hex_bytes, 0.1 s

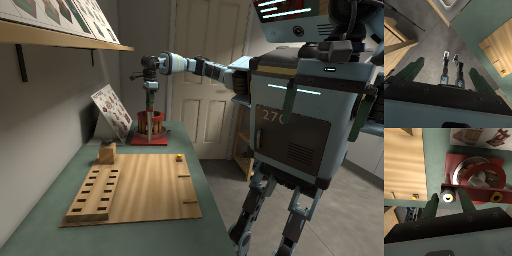R -201 258 1038, 0 100 0, -46 0 89, 48. L 258 110 382, 0 100 0, -69 0 72, 110. Base. Camera 494, 3 34 94, 100 -8 0

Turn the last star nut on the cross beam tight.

8008008007FF7F6536913800800800800800800000800800800
